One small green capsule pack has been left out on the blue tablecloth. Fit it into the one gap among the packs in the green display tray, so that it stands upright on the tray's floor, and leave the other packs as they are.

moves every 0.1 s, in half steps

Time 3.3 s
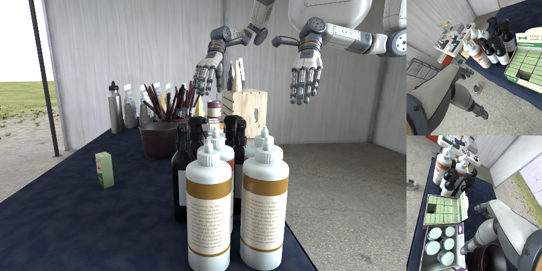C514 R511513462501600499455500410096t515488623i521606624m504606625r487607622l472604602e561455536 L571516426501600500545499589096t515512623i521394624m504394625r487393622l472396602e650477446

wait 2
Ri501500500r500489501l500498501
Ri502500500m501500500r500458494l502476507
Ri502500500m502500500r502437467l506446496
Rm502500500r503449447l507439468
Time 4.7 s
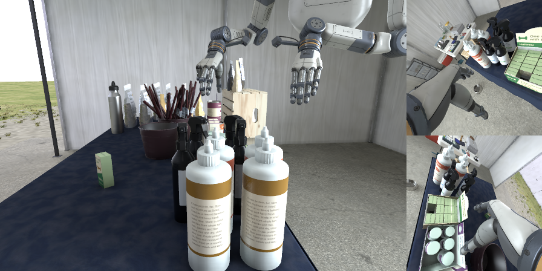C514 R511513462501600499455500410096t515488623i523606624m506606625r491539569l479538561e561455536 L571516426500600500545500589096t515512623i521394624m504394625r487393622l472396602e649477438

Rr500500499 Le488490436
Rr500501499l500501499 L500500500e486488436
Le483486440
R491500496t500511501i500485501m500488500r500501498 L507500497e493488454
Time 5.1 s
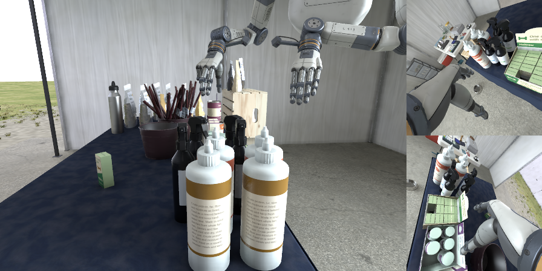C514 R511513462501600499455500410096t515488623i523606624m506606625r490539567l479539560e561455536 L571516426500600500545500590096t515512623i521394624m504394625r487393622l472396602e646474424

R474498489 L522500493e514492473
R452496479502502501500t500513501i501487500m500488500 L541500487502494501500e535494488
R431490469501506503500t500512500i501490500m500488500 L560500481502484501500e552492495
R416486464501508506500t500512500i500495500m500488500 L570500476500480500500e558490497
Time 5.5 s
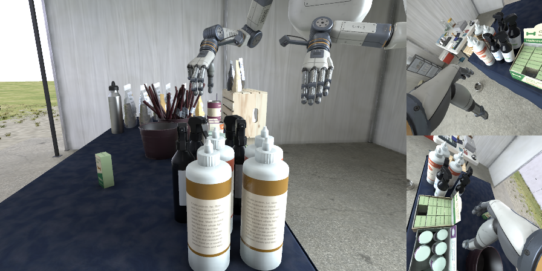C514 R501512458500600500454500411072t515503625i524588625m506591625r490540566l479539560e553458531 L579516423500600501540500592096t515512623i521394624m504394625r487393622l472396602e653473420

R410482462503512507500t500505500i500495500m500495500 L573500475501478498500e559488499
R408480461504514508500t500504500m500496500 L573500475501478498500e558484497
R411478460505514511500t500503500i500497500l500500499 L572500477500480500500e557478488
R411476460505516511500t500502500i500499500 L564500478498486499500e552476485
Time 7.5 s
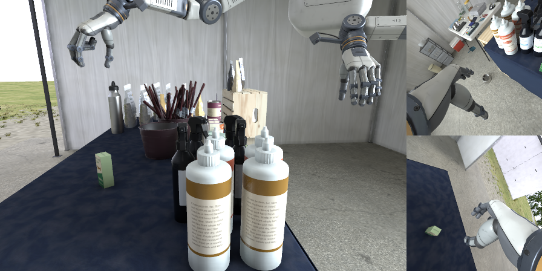C514 R425490425481597514427496431057t515511624i524583625m506583625r490540566l478539560e505444474 L602516415500600501522499598096t515512623i521394624m504394625r487393622l472396602e673466417

R498510499e502510497 L500510500e498508499
R500520500e501520496 L500518500e498520499
R500528500e500530500 L500528500e500530500
R500536500e500536500 L500538500e500538500
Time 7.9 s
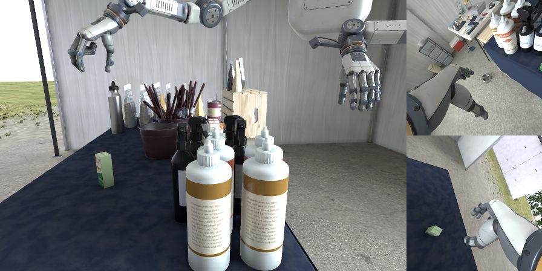C514 R425494425481597514427496431057t515511624i524583625m506583625r490540566l478539560e506448473 L602520415500600501522499598096t515512623i521394624m504394625r487393622l472396602e672469417

R500546500e500542500 L500546500e500542500
R500554500e501542498 L500552500e501542503
R500550500e501542498 L500548500e501542503
R500542500e500542500 L500542500e500542500
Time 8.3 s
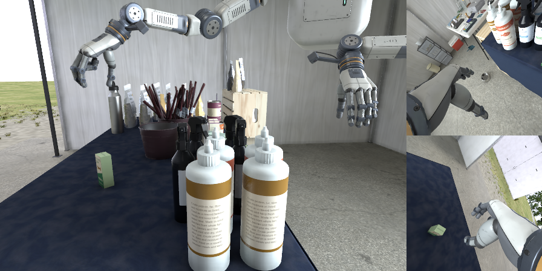C514 R425505425481597514427496431057t515511624i524583625m506583625r490540566l478539560e506457473 L602531415500600501522499598096t515512623i521394624m504394625r487393622l472396602e673478418

R500538500e500542500 L500538500e501542498
R500540500e500542500 L500540500e500542500
R501542498e500542500 L500542500e500542500
R500544500e500542500 L500544500e500542500
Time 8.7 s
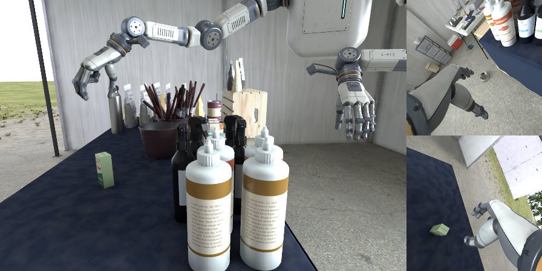C514 R425514425481597514427496431057t515511624i524583625m506583625r490540566l478539560e506467473 L602540415500600501522499598096t515512623i521394624m504394625r487393622l472396602e673488418

R500540500e500540500 L500542500e500542500
R500542500e500540500 L500542500e500542500
R500538500e500540500 L500540500e500540500
R500538500e500540500 L500538500e500540500
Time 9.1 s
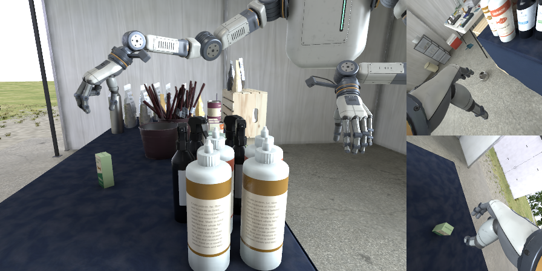C514 R425523425481597514427496431057t515511624i524583625m506583625r490540566l478539560e506475473 L602549415500600500522499598096t515512623i521394624m504394625r487393622l472396602e673496418

R500540500e500540500 L500538500e500540500
R500542500e500540500 L500540500e500540500
R500540500e500540500 L500540500e500540500
R500538500e500540500 L500540500e500540500
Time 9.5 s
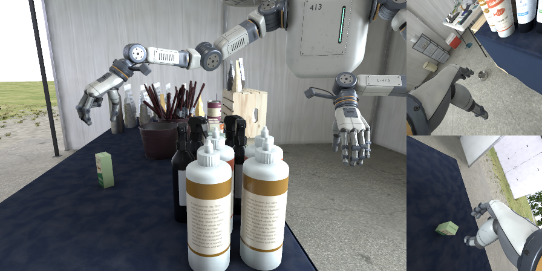C514 R425531425481597514427496431057t515511624i524583625m506583625r490540566l478539560e506484473 L602558415500600501522499598096t515512623i521394624m504394625r487393622l472396602e673505418

R500538500e500540500 L500538500e500540500
R500538500e500540500 L500538500e500540500
R500540500e500540500 L500538500e500540500
R500540500e500540500 L501540498e500540500
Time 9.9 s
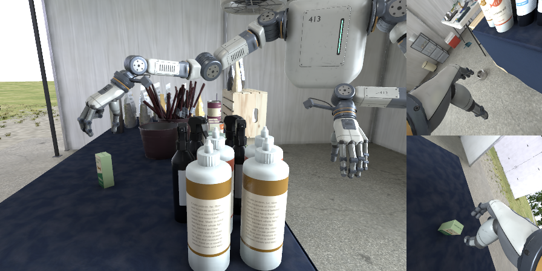C514 R425540425481597514427496431057t515511624i524583625m506583625r490540566l478539560e506493473 L602566415500600501522499598096t515512623i521394624m504394625r487393622l472396602e673514418

R500538500e500540500 L500538500e499540497
R500532500e499540502 L500534500e499540497
R500524500e499534502 L500524500e499536497
R500514500e499520502 L501514498e500520500
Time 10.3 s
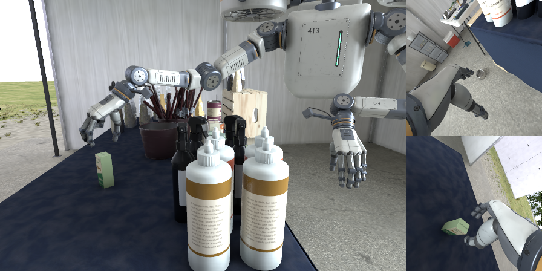C514 R425547425481597514427496431057t515511624i524583625m506583625r490540566l478539560e506501473 L602573415500600501522499598096t515512623i521394624m504394625r487393622l472396602e673522417

L500504500
hold
hold
L500502500
hold
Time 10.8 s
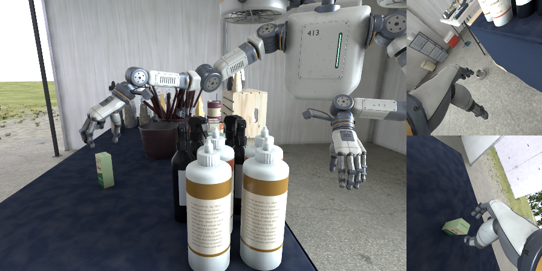C514 R425547425481597514427496431057t515511624i524583625m506583625r490540566l478539560e505502473 L602574415500600501522499598096t515512623i521394624m504394625r487393622l472396602e673523417

R497508501t500511500i500489500m500489500
R491522499t500504500i500498500m500498500l500500499
R490534498502500501500i500497500m500497500
R494544498t500504500i500495500m500495500
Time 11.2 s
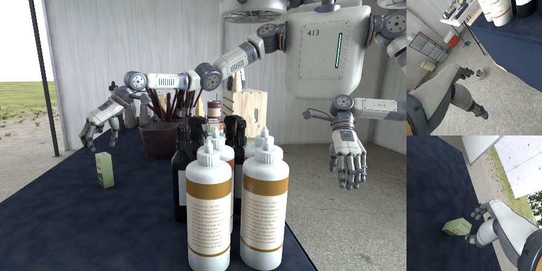C514 R423552425481597515427496432047t515516625i524578626m506579626r490540566l478539559e505501471 L602574415500600501522499598096t515512623i521394624m504394625r487393622l472396602e673523417

R498542499t500504500i500495500m500494500l501500500
R500534500t500504500i500495500m500495500
R500522500
Rt500506499i500496499m500497499r500500499l500500499
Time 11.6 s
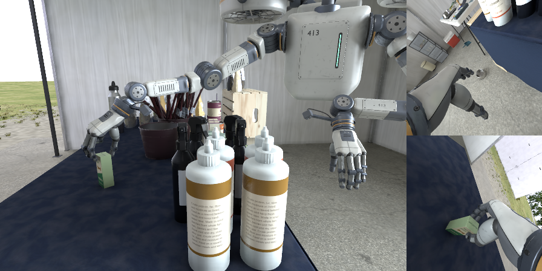C514 R423559425481597515427496432037t515520625i524572626m506572626r490540566l479539559e506500468 L602574415500600501522499598096t515512623i521394624m504394625r487393622l472396602e673523417

Rt500501500i500499500m500499500r499500500l500500501
Rt500505499i500497499m500497499r500500499l500500499
Rt500503500i500496500m500495500r500500501l500500501
Rt500504500
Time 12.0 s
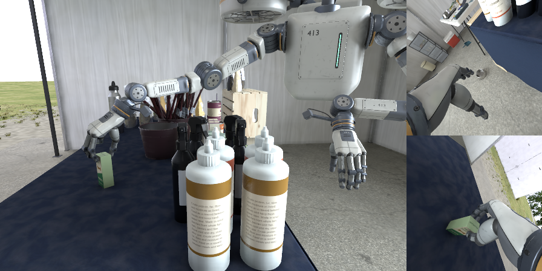C514 R423559425481597515427496432030t515523624i524569625m506569625r490540566l479539559e506500468 L602574415500600501522499598096t515512623i521394624m504394625r487393622l472396602e673523417

Rt500501500i500501500m500501500
Rt501506499i499500500m500500499r500500499l500500499
R500502500t501509498i499498499m500498498r500500497l501500497
Rt501507499m500496499
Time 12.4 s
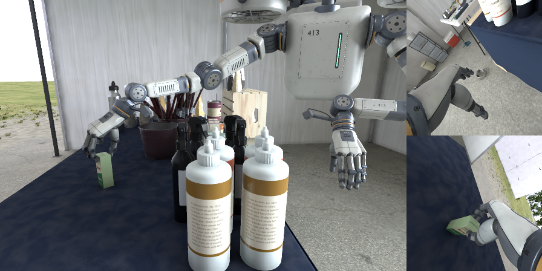C514 R423559425481597515427496432029t515525624i523569625m506569625r490540564l479539558e506500468 L602574415500600501522499598096t515512623i521394624m504394625r487393622l472396602e673523417

Rt500507499i500495499m500495499r500500497l501500497
Rr500500497
Rr500500497l500500498
Rr500500497l500500498
R500500500
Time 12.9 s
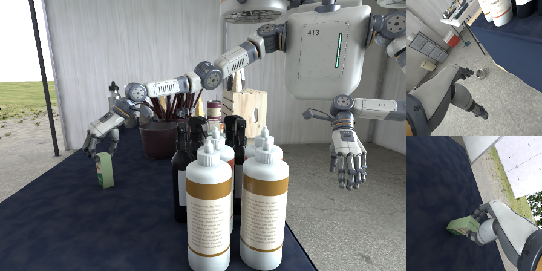C514 R423559425481597515427496432029t515525624i524568625m506568625r490540560l479539554e506500468 L602574415500600501522499598096t515512623i521394624m504394625r487393622l472396602e673523417

R500490500t501508498r500501497l500501498
R498476499
R497454501
R499436502r499501498l500501498
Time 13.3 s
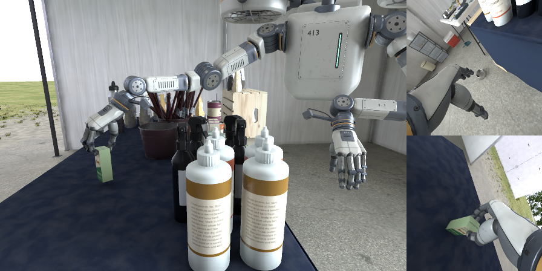C514 R423552425481597515427496431029t515525624i524568625m506569625r490541558l479540553e505500469 L602574415500600501522499598096t515512623i521394624m504394625r487393622l472396602e673523417

R501426503
R500428500
R500442500r500502499l500501499
R500458500
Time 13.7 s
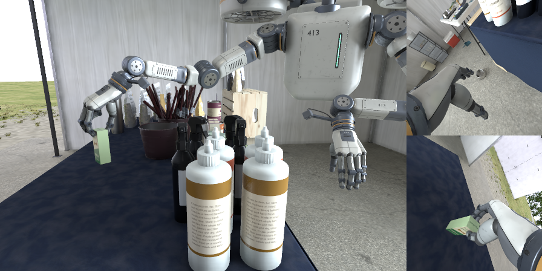C514 R423538425481597515427496431029t515525624i524568625m506569625r490542556l478542551e504499472 L602574415500600501522499598096t515512623i521394624m504394625r487393622l472396602e673523417

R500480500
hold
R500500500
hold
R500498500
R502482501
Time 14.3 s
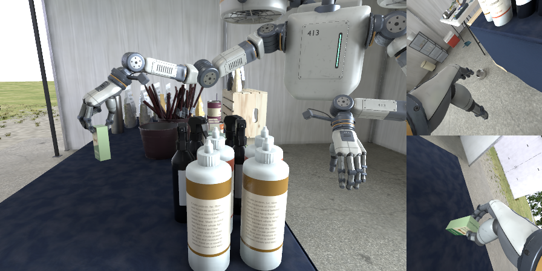C514 R423536425481597515427496431029t515525624i524568625m506569625r490543556l478542551e503498472 L602574415500600501522499598096t515512623i521394624m504394625r487393622l472396602e673523417

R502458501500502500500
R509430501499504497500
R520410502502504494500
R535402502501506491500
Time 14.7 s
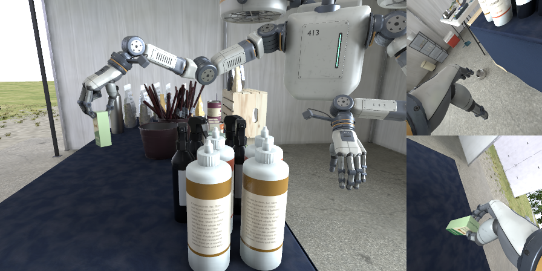C514 R425523425483597516426498433029t515525624i524568625m506569625r490543556l478542551e502495473 L602574415500600501522499598096t515512623i521394624m504394625r487393622l472396602e673523417

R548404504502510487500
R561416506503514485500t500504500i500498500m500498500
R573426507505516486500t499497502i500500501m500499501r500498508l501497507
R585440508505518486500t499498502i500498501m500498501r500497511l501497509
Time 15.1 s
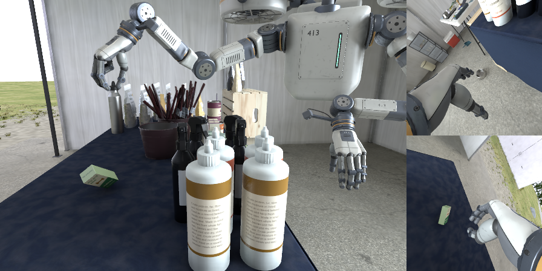C514 R438504427493598519420506440018t516532623i523565625m506564624r490542557l478541552e500491472 L602574415500600501522499598096t515512623i521394624m504394625r487393622l472396602e673523417

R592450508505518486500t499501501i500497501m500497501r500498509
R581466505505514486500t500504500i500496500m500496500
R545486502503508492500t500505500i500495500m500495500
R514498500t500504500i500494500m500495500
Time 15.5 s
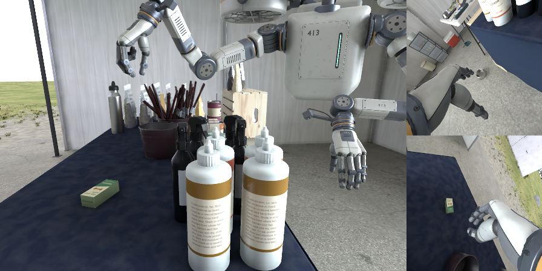C514 R454496428502598521415513449012t515534624i524561625m506560625r490540566l479539559e501491470 L602574415500600501522499598096t515512623i521394624m504394625r487393622l472396602e673523417

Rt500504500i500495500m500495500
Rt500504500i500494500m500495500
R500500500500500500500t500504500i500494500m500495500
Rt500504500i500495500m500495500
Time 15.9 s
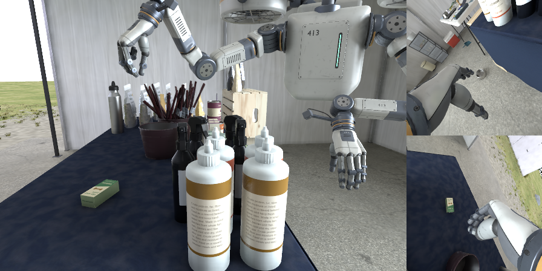C514 R454496428503598521415513449002t515538624i524555626m506555625r490540566l479539560e501491470 L602574415500600501522499598096t515512623i521394624m504394625r487393622l472396602e673523417

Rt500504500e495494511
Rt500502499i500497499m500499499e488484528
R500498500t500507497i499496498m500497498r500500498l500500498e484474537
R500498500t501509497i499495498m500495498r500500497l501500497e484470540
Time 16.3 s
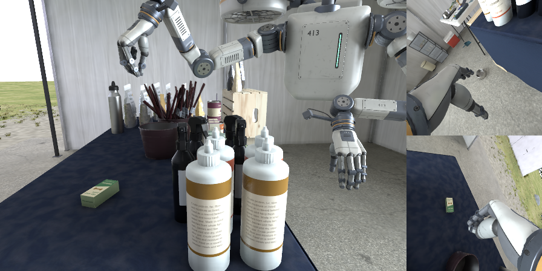C514 R454496428503598522415513449000t515541624i524550625m506551625r490540566l479539559e499488475 L602574415500600501522499598096t515512623i521394624m504394625r487393622l472396602e673523417

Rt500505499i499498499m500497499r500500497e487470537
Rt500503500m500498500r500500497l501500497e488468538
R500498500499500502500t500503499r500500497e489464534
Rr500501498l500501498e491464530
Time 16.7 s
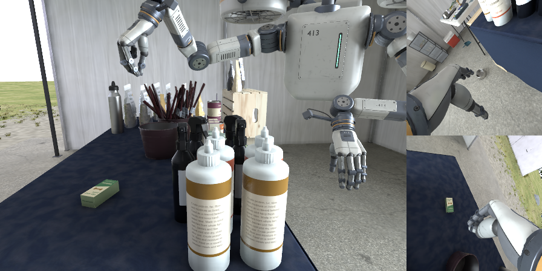C514 R454496428502598522415513449000t515541624i524550625m507550625r490540562l479539555e496481483 L602574415500600501522499598096t515512623i521394624m504394625r487393622l472396602e673523417

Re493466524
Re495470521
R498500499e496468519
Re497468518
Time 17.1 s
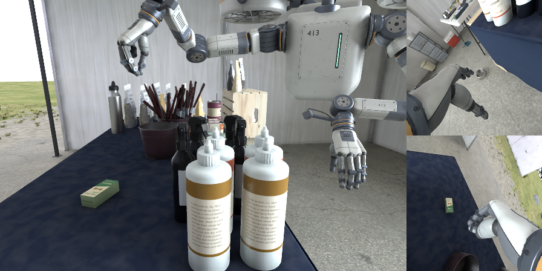C514 R454496428502598521415513449000t515541624i523550625m507550625r490541561l479540554e495474488 L602574415500600501522499598096t515512623i521394624m504394625r487393622l472396602e673523417

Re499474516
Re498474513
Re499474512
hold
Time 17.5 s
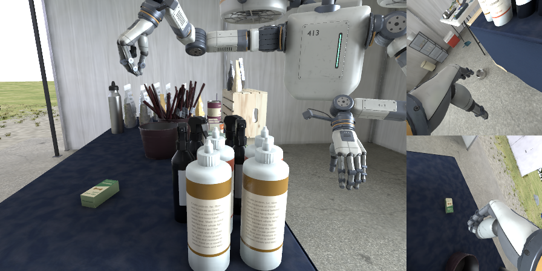C514 R454496428502598521415513450000t515541624i523550625m507550625r490541561l479540554e495468491 L602574415500600500522499598096t515512623i521394624m504394625r487393622l472396602e673523417

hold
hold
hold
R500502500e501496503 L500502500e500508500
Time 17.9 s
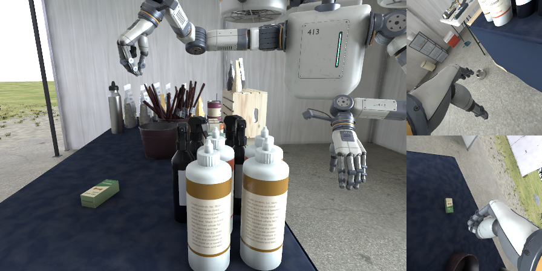C514 R454496428502598521415513449000t515541624i523550625m507550625r490541561l479540554e495468491 L602574415500600501522499598096t515512623i521394624m504394625r487393622l472396602e673522417

R500512500e501506503 L500512500e500518500
R500528500e500528500 L500528500e500532500
R500544500e500542500 L500542500e500540500
R500552500e501546503 L500552500e500544500
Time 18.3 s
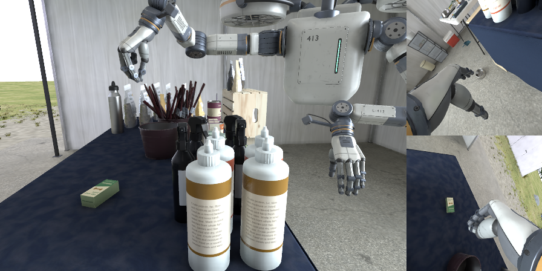C514 R454502428502598521415513449000t515541624i523550625m507550625r490541561l479540554e495473492 L602580415500600501522499598096t515512623i521394624m504394625r487393622l472396602e673528417

R500552500e501544503 L500552500e499544502
R500544500e500542500 L500544500e500542500
R500536500e500540500 L500538500e500540500
R500526500e499538497 L500528500e499540497
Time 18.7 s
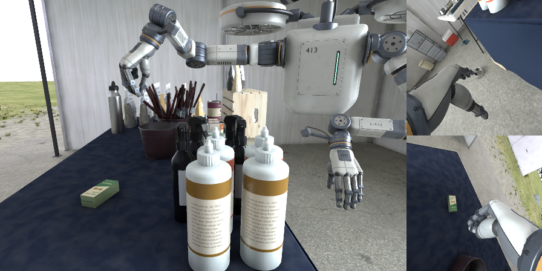C514 R454511428502598521415513450000t515541624i523550625m507550625r490541561l479540554e495482492 L602589415500600501522499598096t515512623i521394624m504394625r487393622l472396602e673537417

R500512500
hold
hold
hold
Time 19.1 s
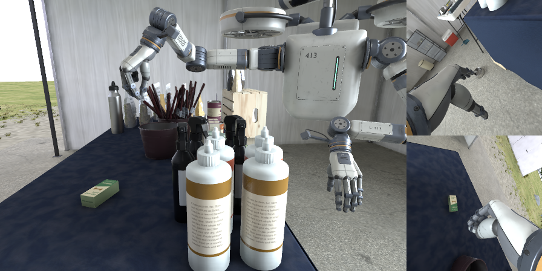C514 R454513428502598521415513449000t515541624i523550625m507550625r490541561l479540554e495484492 L602591415500600500522499598096t515512623i521394624m504394625r487393622l472396602e673540417

hold
Ri500499500
Rt500497501i501508502m499498499
Rt499479503i500526504m498489482r500500501l500500501
Rt499466503i496543501m499488464r500500502l500500502
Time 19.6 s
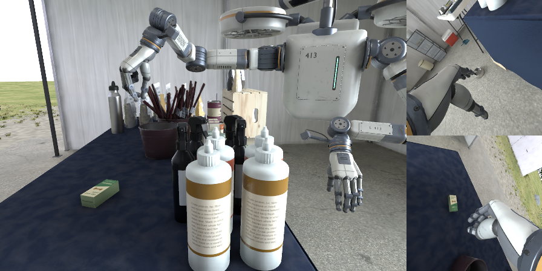C514 R454514428502598521415513449009t515530626i524567629m505542614r490541561l479540555e495484492 L602591415500600501522499598096t515512623i521394624m504394625r487393622l472396602e673540417

Rt500461500i493543497m500496455r500500504l500499504
Rt501465496i495529495m501503471r500500504l500499504
Rt501477496i495515496m501504488r500500502
Rm501502497r500500502
